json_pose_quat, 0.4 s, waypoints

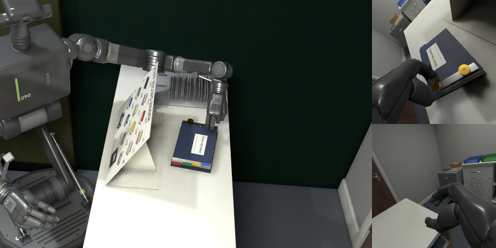R 589 -206 201, 46 71 -53, 89 -35 29, 35, tips 15 22 124, 24 72 125, 7 72 125, -10 40 66, -21 39 60. L 450 554 56, 1 0 -100, -68 74 0, 16, tips 16 -31 124, 24 -63 125, 6 -61 124, -10 -41 58, -22 -41 52. Base. Camera 1427 -524 1383, -53 51 -68, 63 77 9
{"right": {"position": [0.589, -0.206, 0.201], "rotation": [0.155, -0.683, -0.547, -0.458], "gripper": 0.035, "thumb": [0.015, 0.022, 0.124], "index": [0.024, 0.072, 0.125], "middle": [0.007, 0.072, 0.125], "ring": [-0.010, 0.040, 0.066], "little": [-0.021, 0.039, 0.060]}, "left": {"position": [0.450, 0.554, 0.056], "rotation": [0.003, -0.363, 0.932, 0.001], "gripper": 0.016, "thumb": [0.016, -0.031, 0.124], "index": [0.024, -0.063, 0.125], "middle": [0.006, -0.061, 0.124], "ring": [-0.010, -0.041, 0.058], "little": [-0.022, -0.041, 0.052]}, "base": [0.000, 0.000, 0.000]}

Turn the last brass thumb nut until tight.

{"right": {"position": [0.589, -0.207, 0.201], "rotation": [0.156, -0.683, -0.547, -0.459], "index": [0.023, 0.072, 0.125], "ring": [-0.010, 0.041, 0.065]}, "left": {"position": [0.450, 0.554, 0.057], "rotation": [0.003, -0.302, 0.953, 0.000], "gripper": 0.001, "thumb": [0.016, -0.047, 0.118], "index": [0.022, -0.054, 0.122], "middle": [0.006, -0.053, 0.121], "ring": [-0.010, -0.042, 0.056], "little": [-0.021, -0.041, 0.052]}, "base": [0.000, 0.000, -0.001]}
